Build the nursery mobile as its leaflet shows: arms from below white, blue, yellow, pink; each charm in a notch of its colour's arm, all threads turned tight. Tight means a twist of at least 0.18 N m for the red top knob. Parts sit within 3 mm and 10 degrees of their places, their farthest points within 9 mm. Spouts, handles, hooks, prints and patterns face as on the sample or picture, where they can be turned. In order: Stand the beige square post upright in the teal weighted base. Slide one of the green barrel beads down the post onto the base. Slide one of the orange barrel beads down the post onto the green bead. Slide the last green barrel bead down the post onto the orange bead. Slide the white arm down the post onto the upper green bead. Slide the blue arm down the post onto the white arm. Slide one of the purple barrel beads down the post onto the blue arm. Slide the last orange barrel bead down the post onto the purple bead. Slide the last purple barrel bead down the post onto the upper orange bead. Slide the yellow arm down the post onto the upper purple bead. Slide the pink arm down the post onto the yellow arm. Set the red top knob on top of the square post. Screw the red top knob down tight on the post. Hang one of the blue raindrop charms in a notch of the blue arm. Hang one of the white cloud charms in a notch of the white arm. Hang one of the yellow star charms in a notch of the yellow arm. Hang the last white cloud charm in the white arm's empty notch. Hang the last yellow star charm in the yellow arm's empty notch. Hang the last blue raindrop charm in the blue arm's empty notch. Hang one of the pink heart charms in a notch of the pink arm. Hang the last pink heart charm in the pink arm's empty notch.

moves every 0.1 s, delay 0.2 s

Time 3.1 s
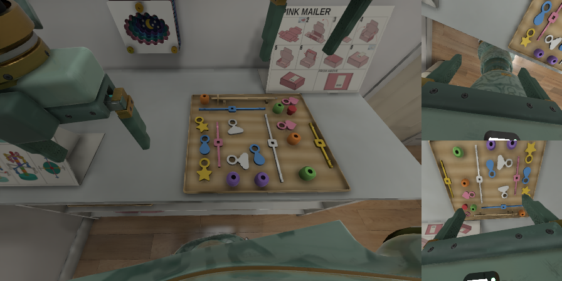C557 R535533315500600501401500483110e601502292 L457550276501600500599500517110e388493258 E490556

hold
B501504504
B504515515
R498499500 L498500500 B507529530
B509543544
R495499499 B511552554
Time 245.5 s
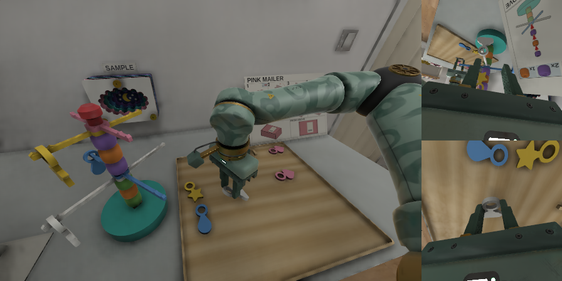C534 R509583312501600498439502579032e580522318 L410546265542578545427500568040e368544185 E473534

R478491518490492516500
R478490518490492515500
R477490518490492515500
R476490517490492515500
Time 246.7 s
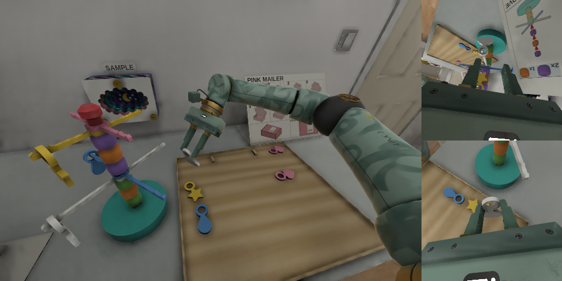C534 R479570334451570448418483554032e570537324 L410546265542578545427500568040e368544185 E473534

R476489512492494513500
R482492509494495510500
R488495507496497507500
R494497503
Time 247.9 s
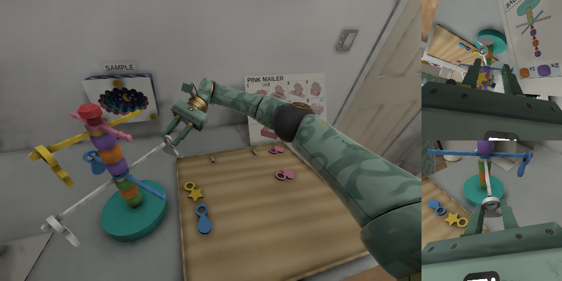C534 R465564339444548432417471547032e547542326 L410546265542578545427500568040e368544185 E473534

R494500488
R495501490
R497503494
R499505497
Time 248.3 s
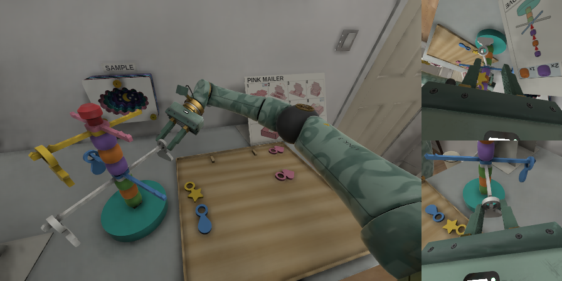C534 R462564334444548433417470547032e550543326 L410546265542578545427500568040e368544185 E473534

R501504499
R501501500
hold
hold
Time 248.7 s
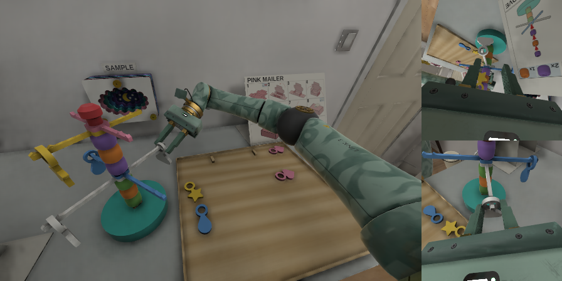C534 R461566333444548433417470547032e550544326 L410546265542578545427500568040e368544185 E473534

R500500500500500500513
hold
R501499499
hold
hold
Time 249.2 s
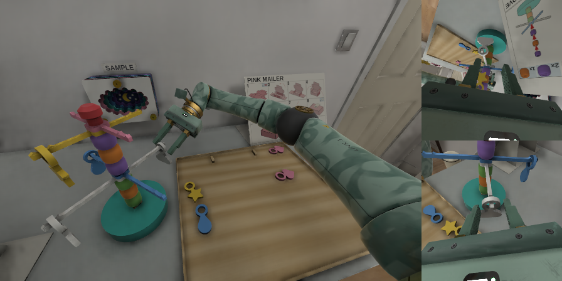C534 R461566333444548433417470547045e550544326 L410546265542578545427500568040e368544185 E473534

hold
R506496509
R512493517500501499500
R513495514499506496500
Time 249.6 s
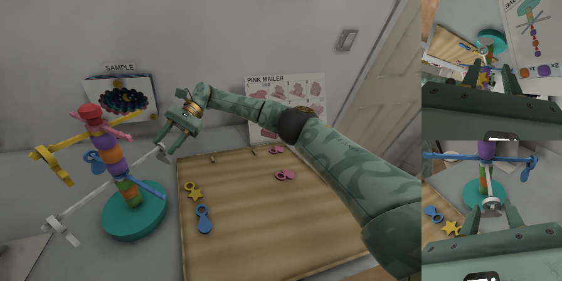C534 R462566334444548432417470547045e550544326 L410546265542578545427500568040e368544185 E473534

R511499507499511493500e520494501
R508502500498514491500e526495500
R505504496498516489510
R504506494498517489500
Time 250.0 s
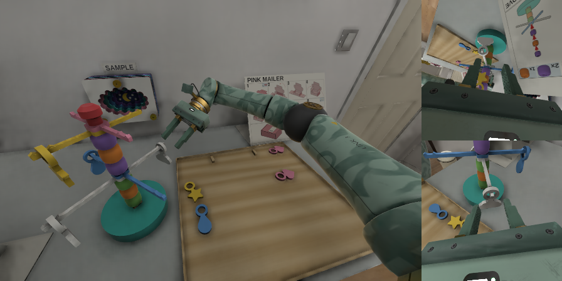C534 R467565339440551438421476557045e554542326 L410546265542578545427500568040e368544185 E473534

R504506494498517490500
R504505494498516490500
R504505494498516489500
R504506494498516489500
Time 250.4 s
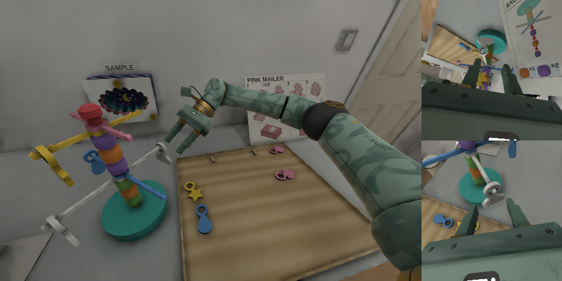C534 R468567337435559452435490575055e565541325 L410546265542578545427500568040e368544185 E473534

R505506494497516489500
R505505495497517489500
R505506495498517489500
R505506494498516490500
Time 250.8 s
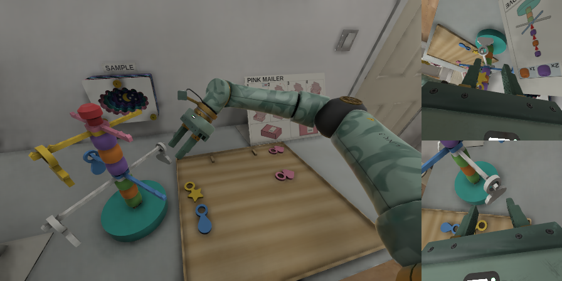C534 R470570334436569466456503590055e572537324 L410546265542578545427500568040e368544185 E473534

R506505493498516490500
R506506494498516489500
R506505494498517489500e501483497
R506505493497517489500
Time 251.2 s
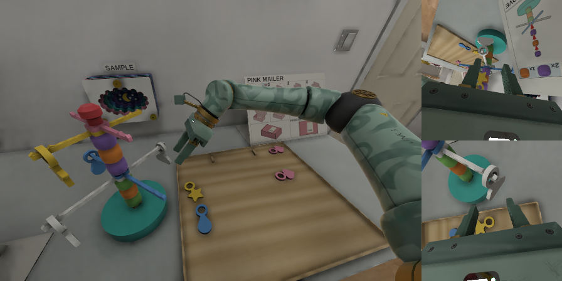C534 R472573332441578479480511597055e575533322 L410546265542578545427500568040e368544185 E473534

R506505493497516489500
R506506494498516489500
R506505494498516489500
R507505493498517489500
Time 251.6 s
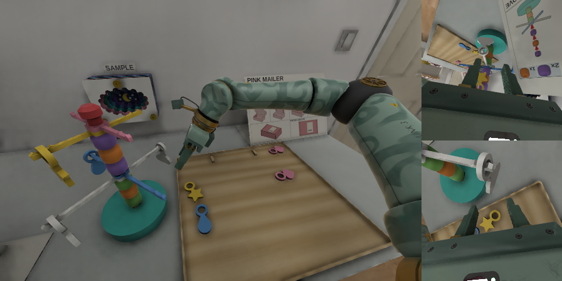C534 R475576330450586490506516599055e574527321 L410546265542578545427500568040e368544185 E473534

R507506493498517489500
R506505493498516490500
R506505493498516490500
R507505493498516489500
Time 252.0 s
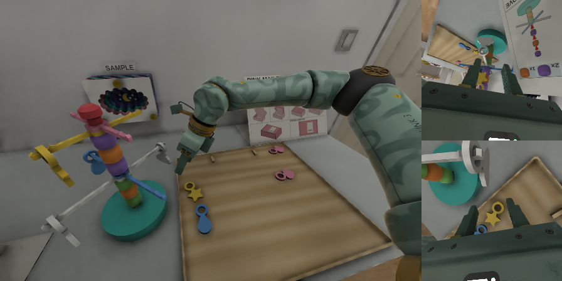C534 R477578327462592498532516593055e571522321 L410546265542578545427500568040e368544185 E473534

R508505492497516489500
R507505492498516489500
R507505492498516489500
R507504492498517489500
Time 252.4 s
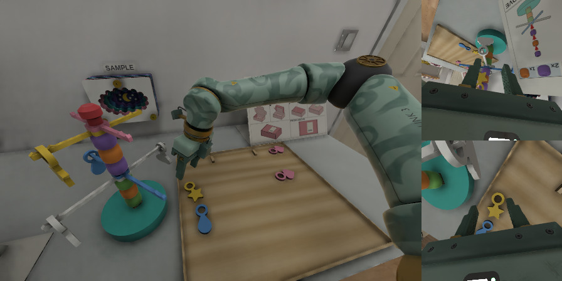C534 R480581324477597502556512582055e565518321 L410546265542578545427500568040e368544185 E473534

R507504492498516489500
R507504493498515490500
R506504493498513492500
R505502495498510494500
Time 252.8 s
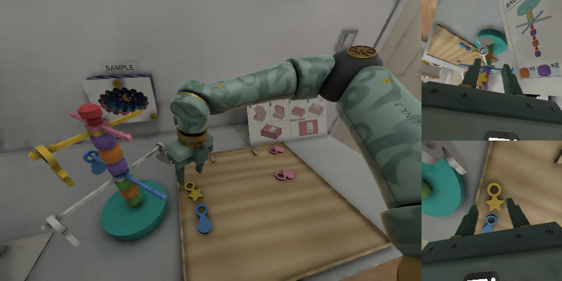C534 R483583321491600502573505568055e560515320 L410546265542578545427500568040e368544185 E473534

R503501496499507495500
hold
R501500499
hold
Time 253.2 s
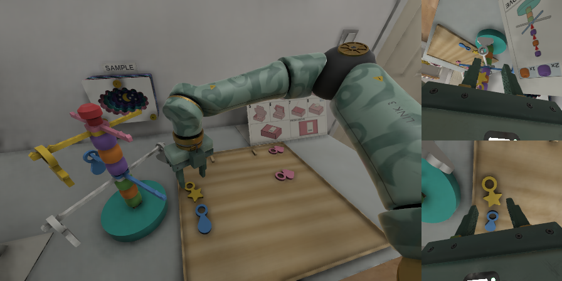C534 R484584319500600501582500557055e556514320 L410546265542578545427500568040e368544185 E473534

hold
R500510499e499502501
R501521499e497507503
R501528500
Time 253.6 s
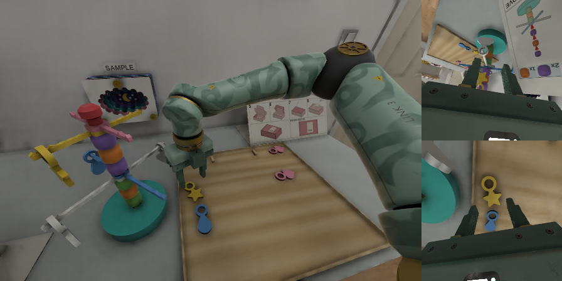C534 R484585319500600501582500558055e556514320 L410546265542578545427500568040e368544185 E473534

R501528500
R500522500
R500516499
R500508499
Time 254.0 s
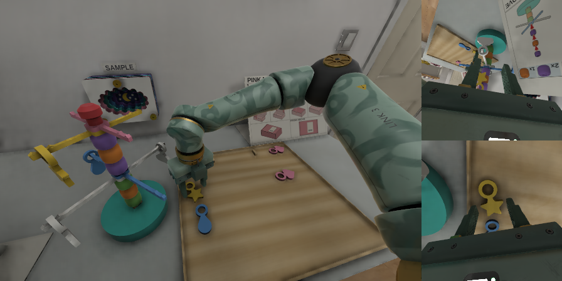C534 R484596319500600501582500558055e554519322 L410546265542578545427500568040e368544185 E473534

R501502500
hold
R501499500500500500460
R500500499500500500460
